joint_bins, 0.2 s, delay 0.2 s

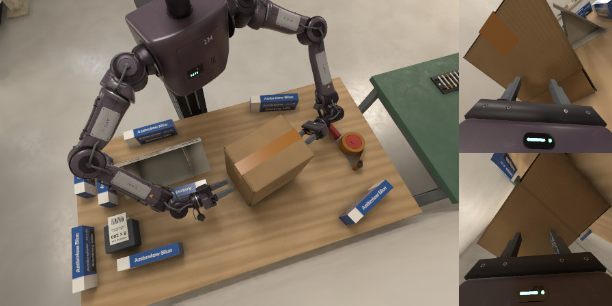R joints 63 63 -115 87 28 52 21, 474 -168 164, 22 97 -9, -70 9 -71, 60. L joints 62 51 -108 63 24 75 26, 518 188 163, -2 -99 -10, -70 9 -71, 60. Torso joints 808. Base. Camera 673 -290 1069, -31 22 -92, 63 78 -3

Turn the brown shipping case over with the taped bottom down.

129 125 128 131 125 122 126 139 130 127 125 134 127 121 126 139 128 128 128 128
